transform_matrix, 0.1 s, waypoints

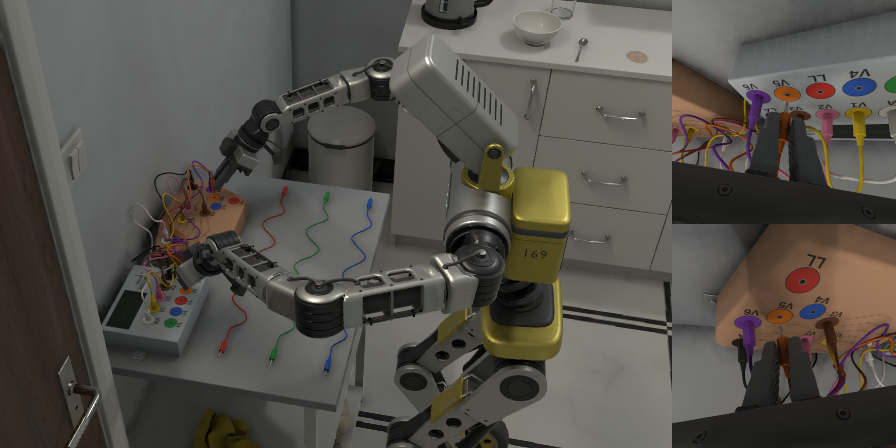R 657 -215 96, 56 28 -78, -46 89 -1, 11. L 640 111 93, 52 -34 -78, 55 83 1, 11. Base. Camera 135 1433 1436, 11 -75 -65, -99 -15 1
right matrix: -0.686 -0.461 0.563 0.657 -0.367 0.887 0.279 -0.215 -0.628 -0.015 -0.778 0.096; gripper: 0.011
left matrix: -0.647 0.553 0.524 0.640 0.438 0.833 -0.339 0.111 -0.624 0.010 -0.781 0.093; gripper: 0.011
base: 0.000 0.000 0.000

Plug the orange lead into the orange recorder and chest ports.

right matrix: -0.684 -0.462 0.565 0.657 -0.364 0.887 0.283 -0.214 -0.632 -0.012 -0.775 0.091; gripper: 0.000
left matrix: -0.647 0.552 0.527 0.640 0.433 0.834 -0.342 0.111 -0.628 0.007 -0.778 0.090; gripper: 0.000
